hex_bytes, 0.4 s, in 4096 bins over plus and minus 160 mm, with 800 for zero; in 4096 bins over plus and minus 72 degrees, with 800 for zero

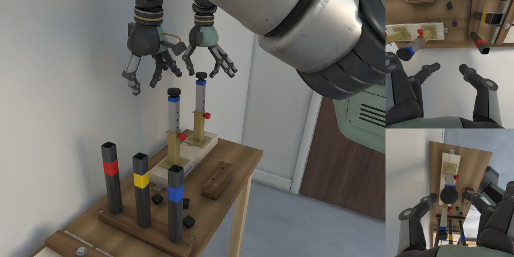R 39 292 947, 0 100 0, 96 0 -27, 50, tips 0 -35 145, 23 103 129, 0 33 146, -23 100 131. L -106 244 678, -11 99 13, -58 4 -81, 38, tips 0 28 145, 23 -99 132, 0 -27 146, -23 -100 131. Base. Camera 587, 1 47 88, 100 -3 0

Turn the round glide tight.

8007FF7FF7FF8022F4B188008487FE8008008008007B2801800800800800800800800800800B24800800800800800800800800800800800800800800800
